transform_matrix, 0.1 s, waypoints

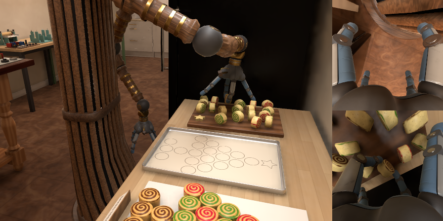R 576 132 948, -12 -2 -99, -17 99 0, 46, tips 0 -33 179, 134 0 167, 0 33 179, -137 0 165. L 65 298 524, -1 0 -100, -47 -88 0, 195, tips 0 110 179, 110 0 179, 0 -110 179, -110 0 179. Base. Camera 540 -1284 1442, -19 91 -38, 98 20 0
right matrix: -0.978 -0.169 -0.123 0.576 -0.167 0.986 -0.021 0.132 0.125 0.000 -0.992 0.948; gripper: 0.046; thumb: 0.000 -0.033 0.179; index: 0.134 0.000 0.167; middle: 0.000 0.033 0.179; ring: -0.137 0.000 0.165
left matrix: 0.884 -0.467 -0.006 0.065 -0.468 -0.884 -0.002 0.298 -0.004 0.005 -1.000 0.524; gripper: 0.195; thumb: 0.000 0.110 0.179; index: 0.110 0.000 0.179; middle: 0.000 -0.110 0.179; ring: -0.110 0.000 0.179
base: 0.000 0.000 0.000

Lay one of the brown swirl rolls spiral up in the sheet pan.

right matrix: -0.979 -0.169 -0.116 0.576 -0.167 0.986 -0.025 0.132 0.118 -0.005 -0.993 0.968; gripper: 0.031; thumb: 0.000 -0.029 0.177; index: 0.138 0.000 0.164; middle: 0.000 0.028 0.177; ring: -0.138 0.000 0.164
left matrix: 0.882 -0.470 -0.010 0.066 -0.470 -0.882 -0.001 0.298 -0.009 0.005 -1.000 0.524
